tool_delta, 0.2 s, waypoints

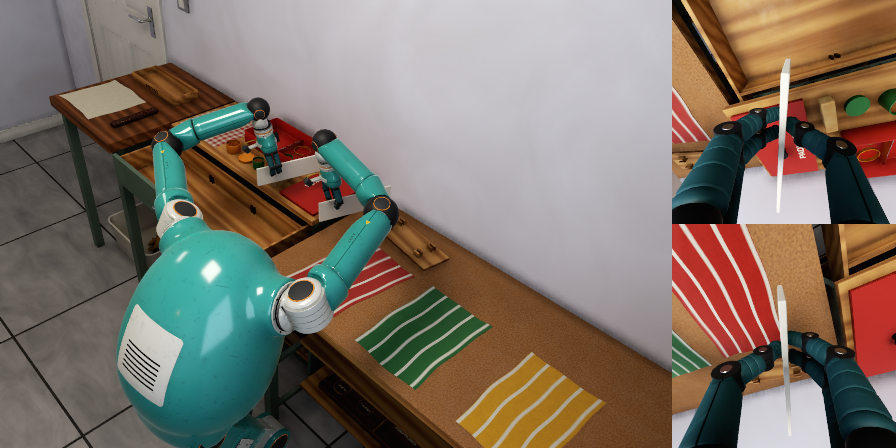R 53 1095 1520, 18 98 8, -39 -1 92, 0, tips 0 -8 145, 12 8 146, -12 8 146. L -155 1098 1705, 18 98 8, -42 0 91, 0, tips 0 8 145, 12 -8 147, -12 -9 146. Base. Camera 2082, 3 61 79, 100 -5 0

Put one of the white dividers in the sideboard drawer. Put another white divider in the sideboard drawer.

R500500500500500500500t500527483i500478488m500476487 L500500500t500473483i500524487m500522488 B469526508
